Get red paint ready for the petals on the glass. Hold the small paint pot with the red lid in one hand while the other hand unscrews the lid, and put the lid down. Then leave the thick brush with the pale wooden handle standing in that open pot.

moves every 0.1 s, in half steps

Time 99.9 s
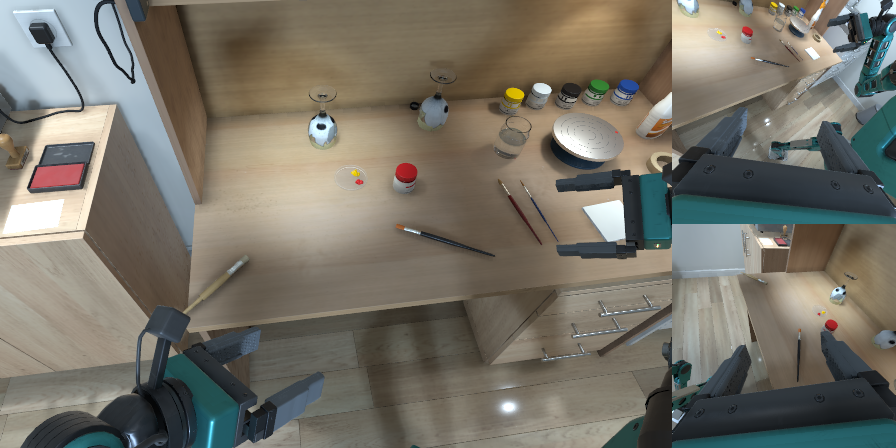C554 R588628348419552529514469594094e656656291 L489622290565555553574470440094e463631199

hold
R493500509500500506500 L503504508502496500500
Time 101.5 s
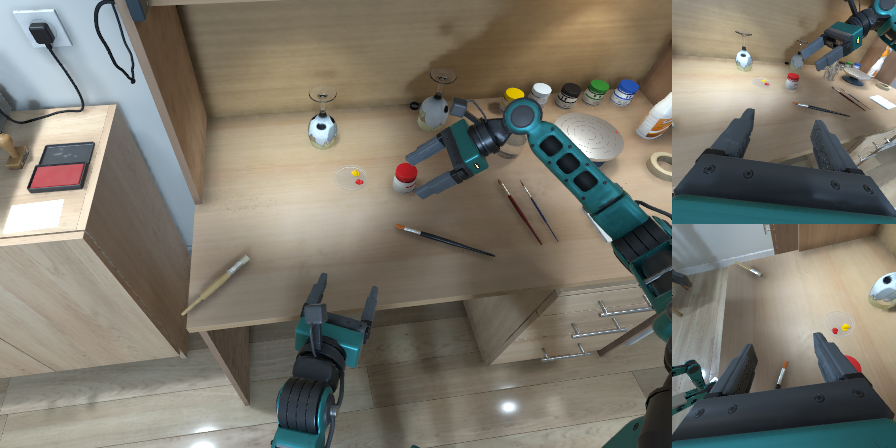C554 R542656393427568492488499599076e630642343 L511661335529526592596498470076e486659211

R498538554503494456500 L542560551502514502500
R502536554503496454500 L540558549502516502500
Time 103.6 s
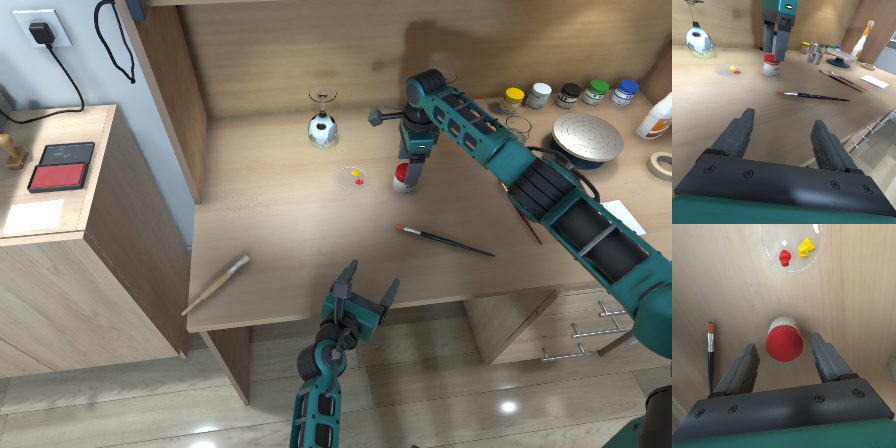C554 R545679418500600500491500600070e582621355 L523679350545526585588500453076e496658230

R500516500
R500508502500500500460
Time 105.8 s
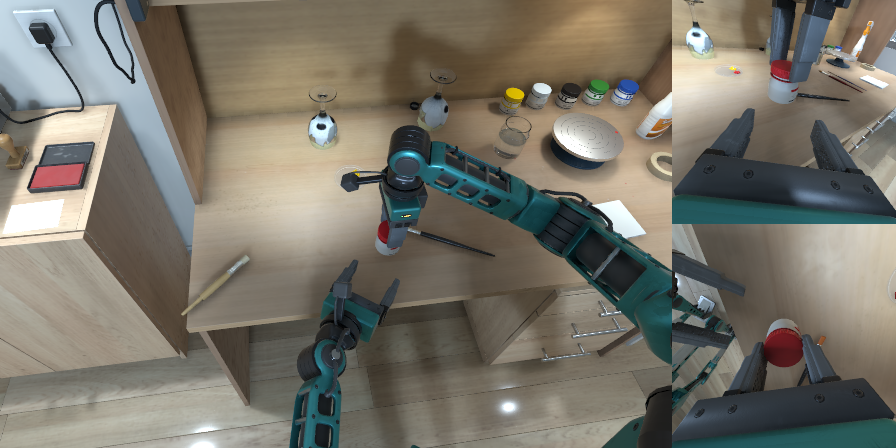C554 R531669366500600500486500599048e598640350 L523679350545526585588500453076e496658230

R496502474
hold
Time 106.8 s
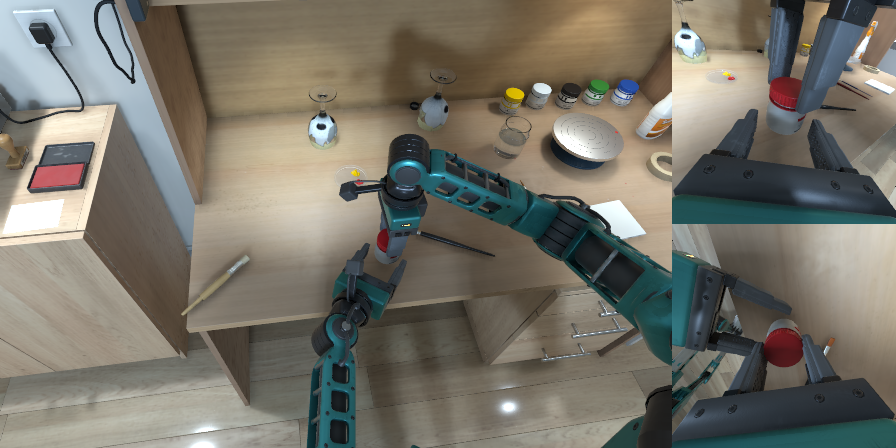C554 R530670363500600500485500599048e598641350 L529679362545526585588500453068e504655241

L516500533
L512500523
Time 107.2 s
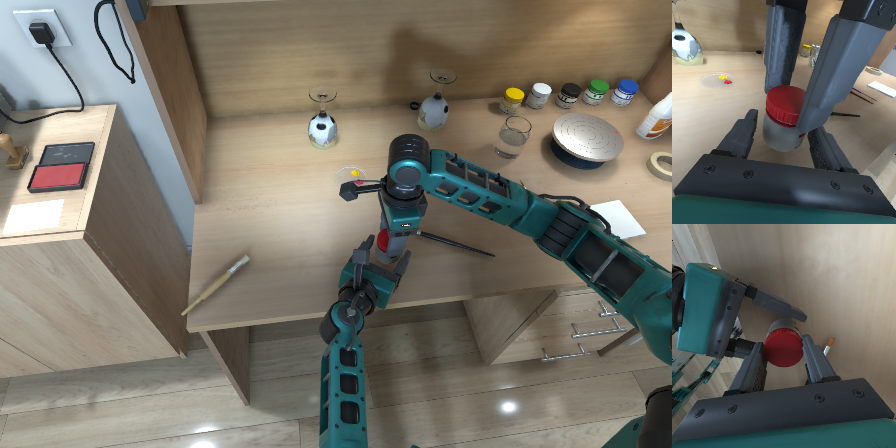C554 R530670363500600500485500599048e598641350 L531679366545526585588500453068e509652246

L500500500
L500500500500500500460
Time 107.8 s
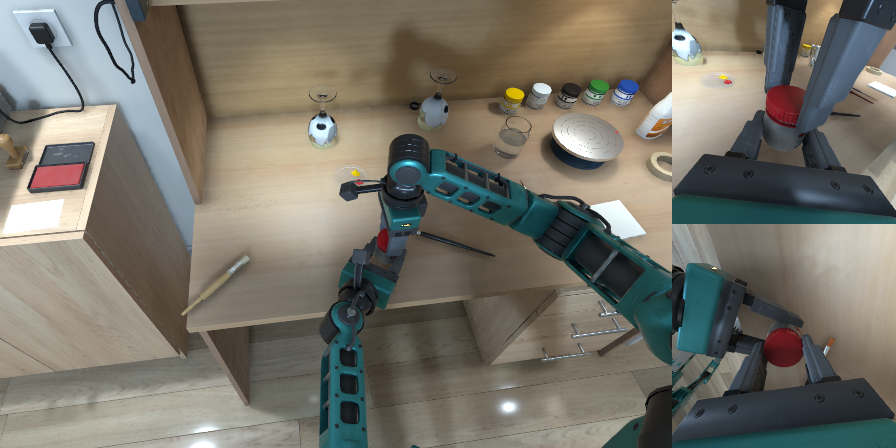C554 R530670363500600500485500599048e598641350 L531679366545526585588500453050e509652246

L500498500500500500490
R500500500500498500500 L500500500500500500490
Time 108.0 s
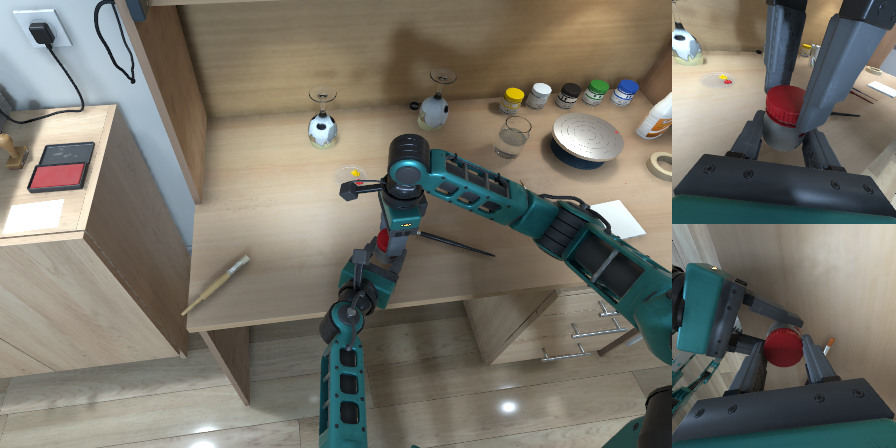C554 R530670363500600500485500599048e598641350 L531679366545526585588500453050e509652246

R500500500500484500500e504490506 L500500500500500500490
R500500500500466500500e511478511
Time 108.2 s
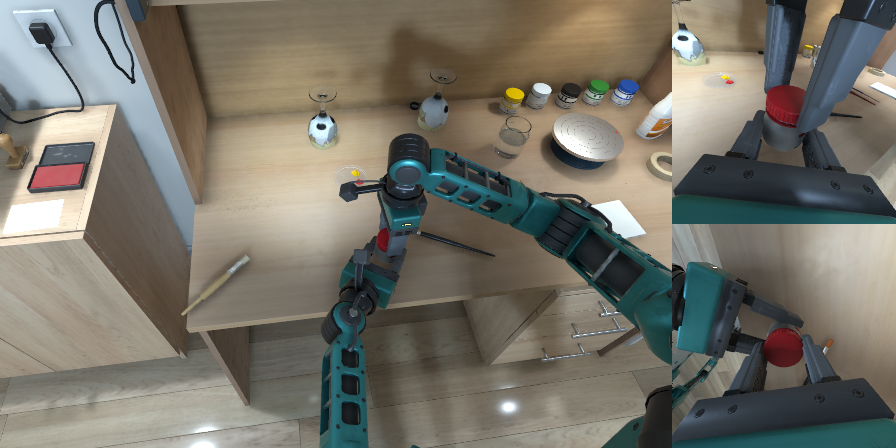C554 R530670364500600500480500598048e598640350 L531679366543526587590500455050e509652246

R500500496500442500500e515466517
R502498496500420500500e515462519
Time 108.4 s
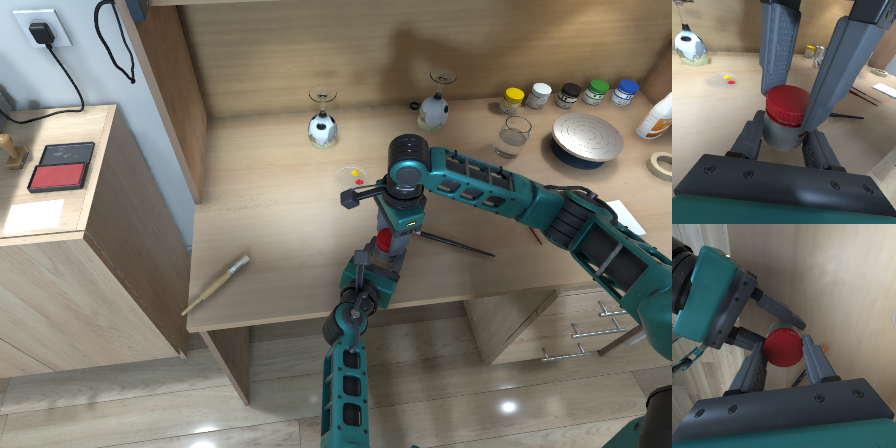C554 R530670363500600500459500591048e600636352 L531679366543525587590500456050e509653246

R502498496500404500500
R500498498498396500500
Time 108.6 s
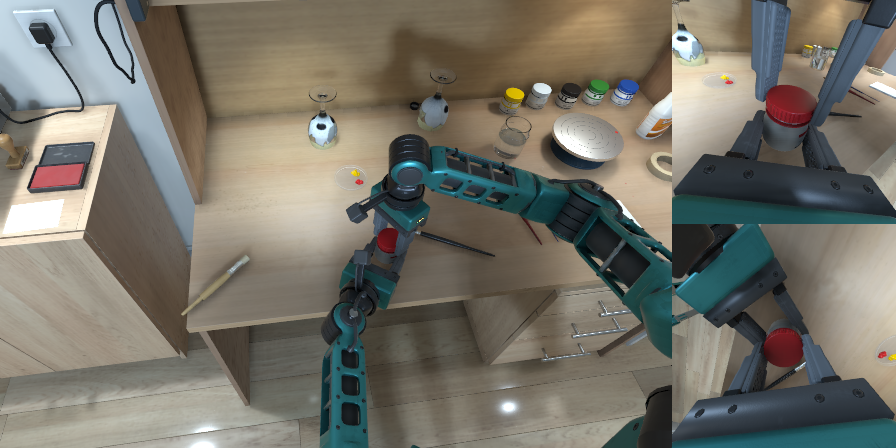C554 R530670363500600500428500570048e601633353 L531679366545526586589500454050e509653246

R500500498498396500500
R500498498500398500500e505482508
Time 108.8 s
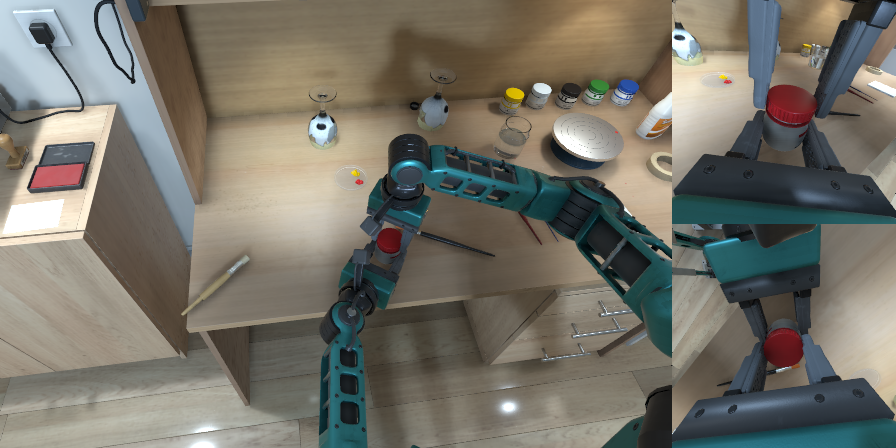C554 R530670363500600500407500537048e601632354 L531679365545526585588500453050e509652246

R500498498500398500500
R500500498498398500500 L498500502500500500500
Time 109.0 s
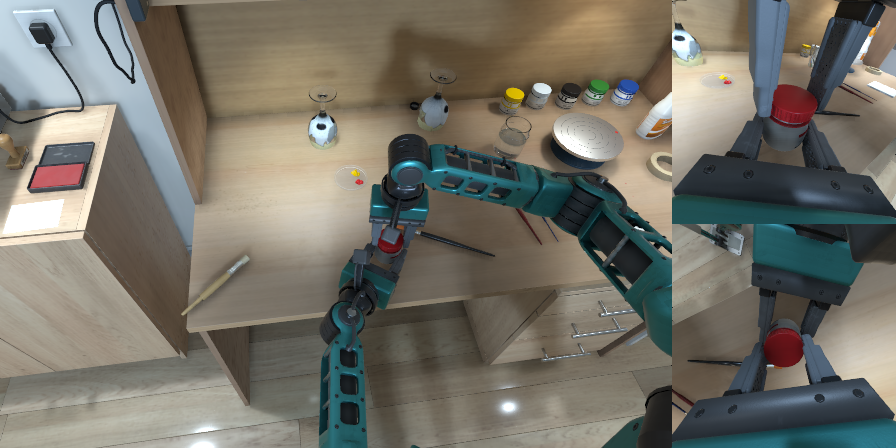C554 R530669363500600501400500499048e602630355 L531679365545526585588500453050e509652246

R500500498498400500500 L498500502
R502500498498400500500
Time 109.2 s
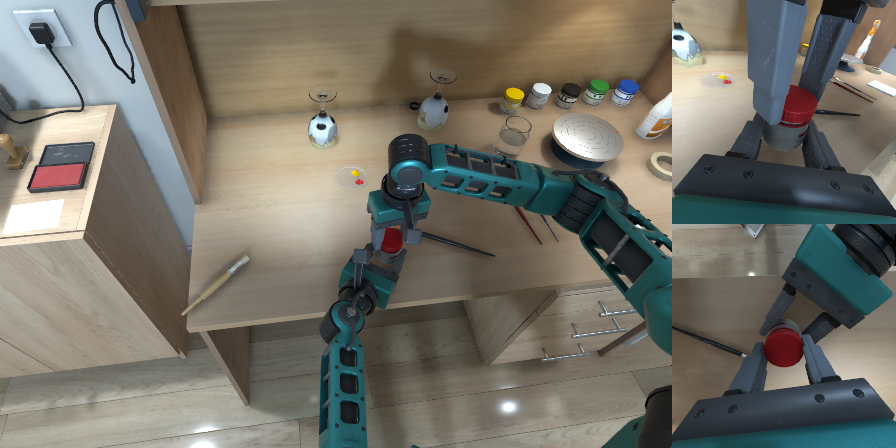C554 R530669363500600500408500462048e602629355 L531679366546526585588500453050e509652246

R502500496500398500500
R502500498500398498500
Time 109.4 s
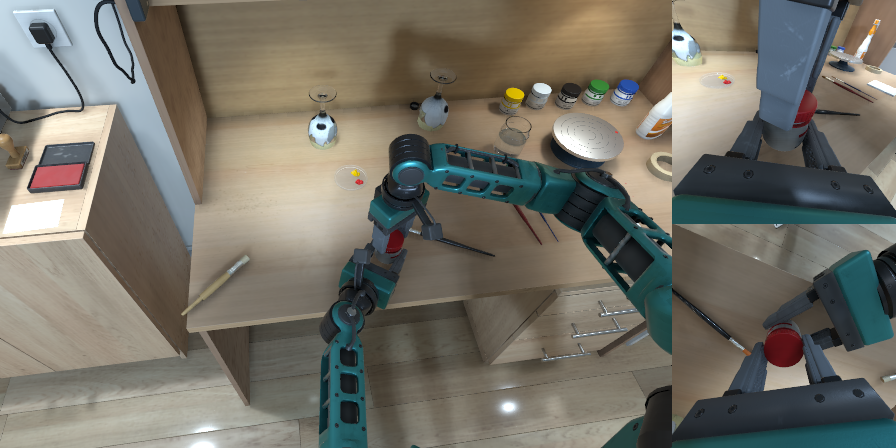C554 R530669363499600501429500430048e603628355 L532679366546526585588500453050e509652246

R502500498498398498500
R502500498498400498500e502486504
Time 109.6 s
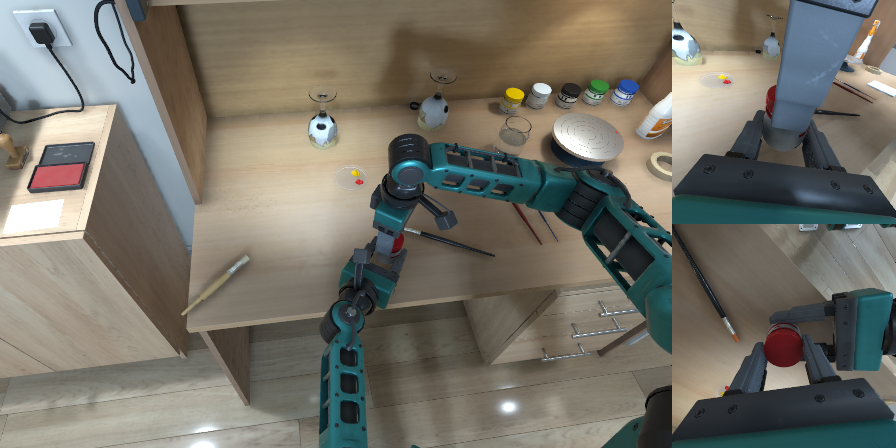C554 R530669363499600501460500408048e603627356 L532679366546526585588500453050e509652246

R502500498498398498500
R502500498500398498500
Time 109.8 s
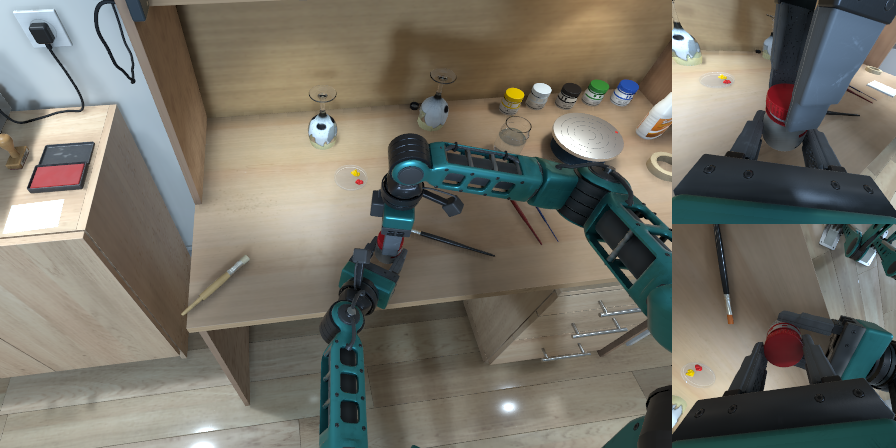C554 R530669363499600501498500400048e603626356 L531679366546526585588500453050e509652246

R502500498500400498500
R504500498498400498500
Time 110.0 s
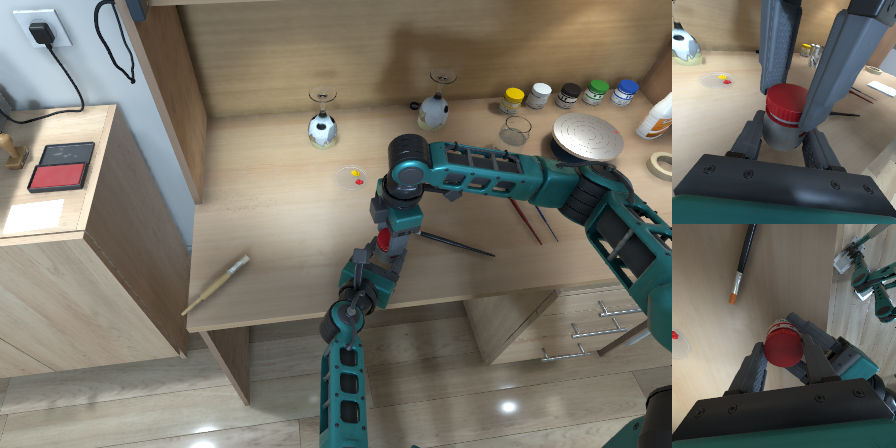C554 R530669363499600501535501406048e603625356 L531679366546526585588500453050e509652246

R502500500498398498500
R502500500500398498500
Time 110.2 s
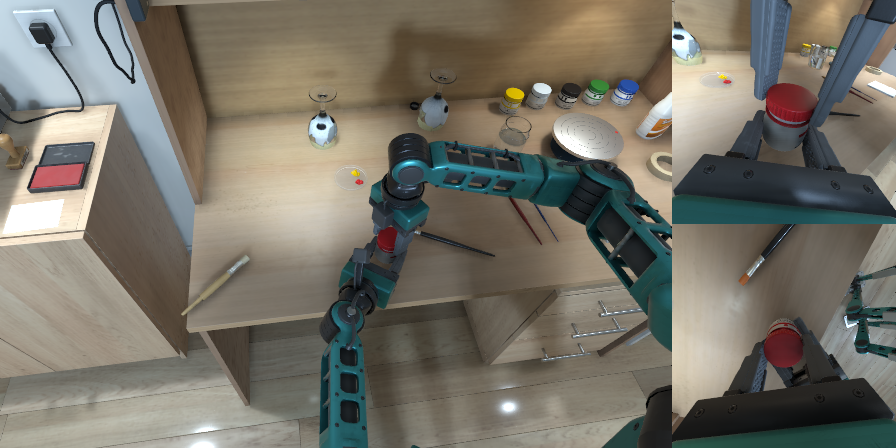C554 R530669363499600500568501427048e603624357 L531679366545526585588500453050e509652246

R502500500500400498500
R504500500500400498500
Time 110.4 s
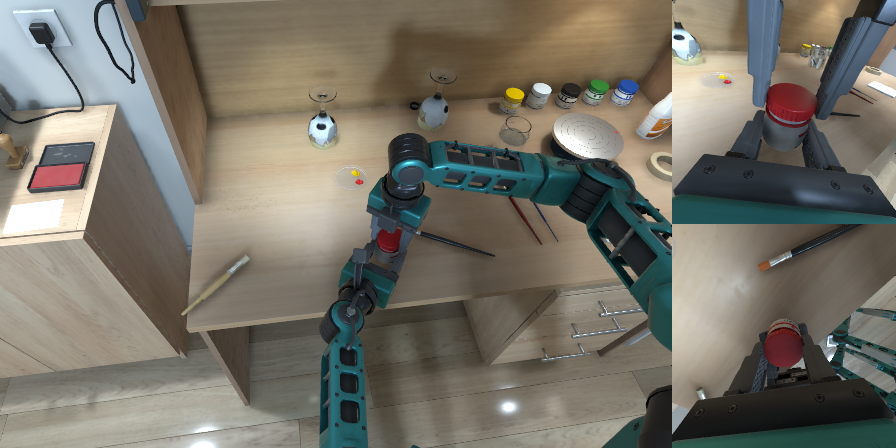C554 R530669363499600500591501458048e603624357 L531679366545526585588499453050e509652246

R502498500500398498500
R502496500500398498500e500486504
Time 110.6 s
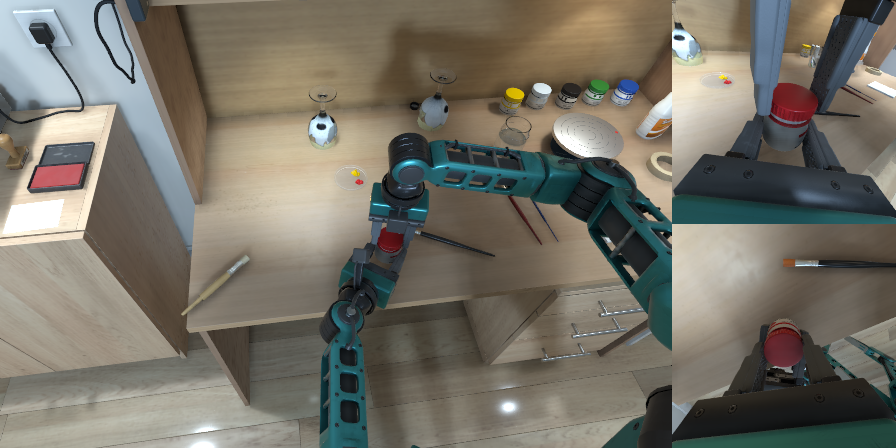C554 R530669363499600500600501495048e603623357 L531679366545526585588499453050e509652246

R502496500500400498500
R502496500500400498500
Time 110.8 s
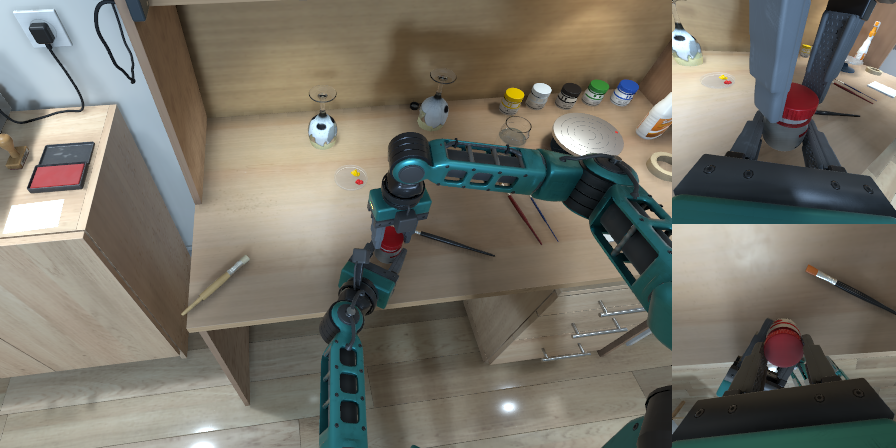C554 R530668363500600500595500533048e603621357 L531679366545526585588500453050e509652246

R500496500500400500500
R500496500500406500500
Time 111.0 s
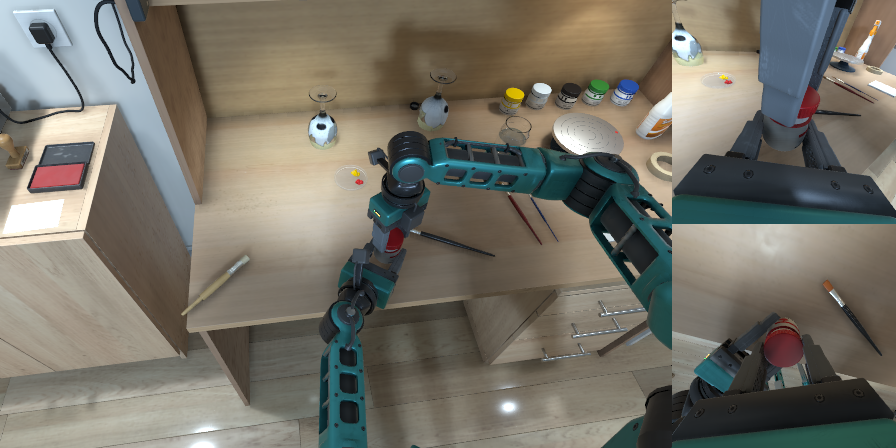C554 R530668363500600500576500565048e603621358 L531679366545526585588500453050e509652246

R500496500500442500500
R500498500500480500500
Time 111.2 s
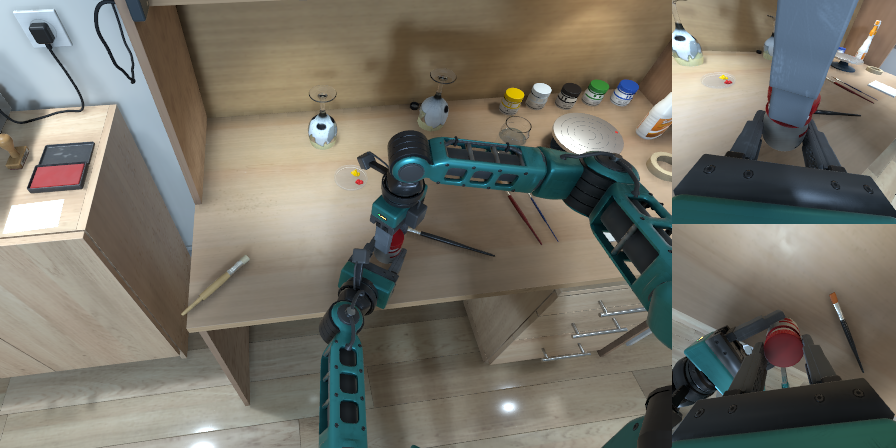C554 R530668363500600500564500577048e603620358 L531679366545526585588500453050e509652246

R500500500
hold
hold
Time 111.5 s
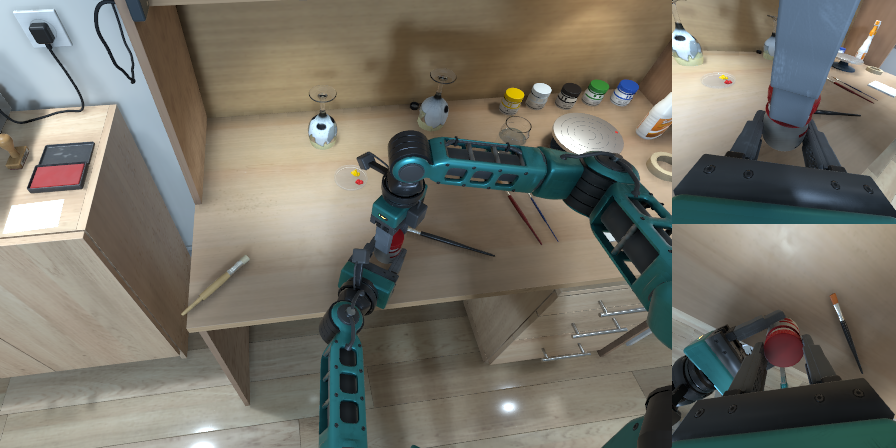C554 R530668363500600500564500577048e603620358 L531679366545526585588500453050e509652246

R500494500
R496488502
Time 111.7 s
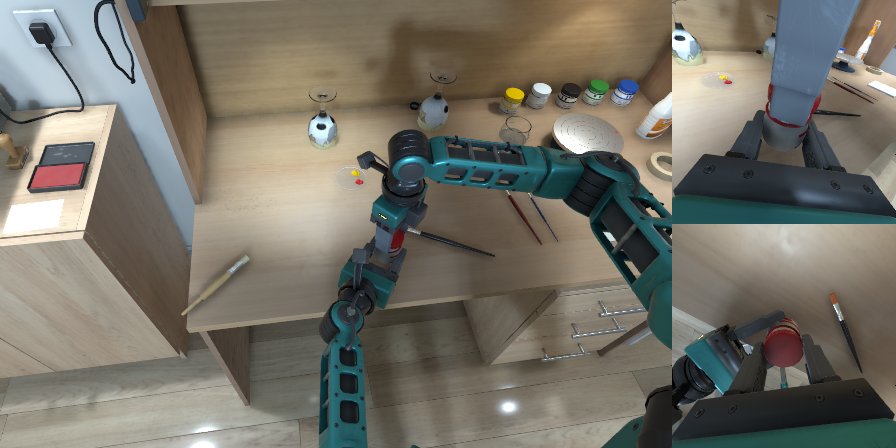C554 R530667363500600500564500577048e603620358 L531679366545526585588500453050e509652246

R485490513500510500500
R472500528500520500500
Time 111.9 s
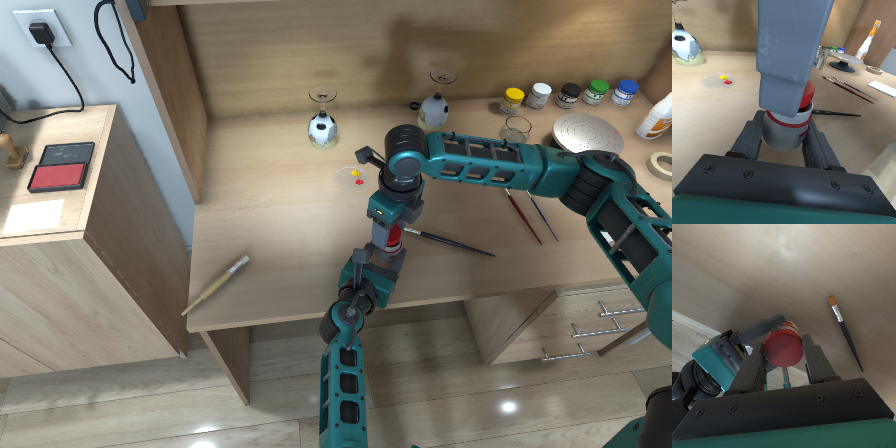C554 R528666365500600500568500574048e602620358 L531679366545526585588500453050e509652246

R455524549500534500500
R445550564500546500500
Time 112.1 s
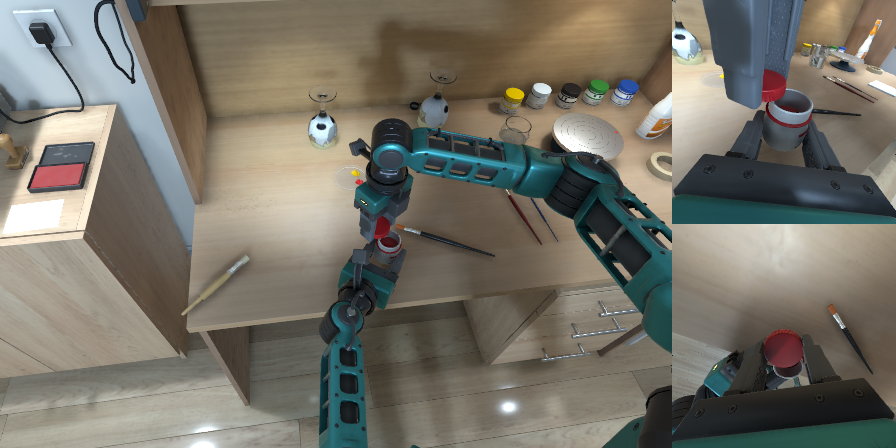C554 R523669371501600499578500563048e596621357 L531680365545527585589499453050e509652246

R443570568502552500500
R451584566504552502500
